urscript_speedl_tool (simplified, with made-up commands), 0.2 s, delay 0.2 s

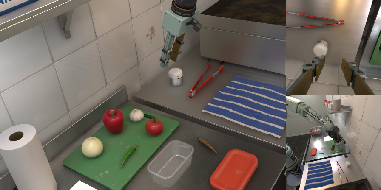R 30 648 1239, -26 93 24, -64 1 -77, 55. Camera 801, -7 55 83, 99 12 0

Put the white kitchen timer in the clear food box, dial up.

speedl(in_tool([-0.004, -0.045, 0.012, 0.05, -0.02, 0.03]), a=5)
rq_move(118)
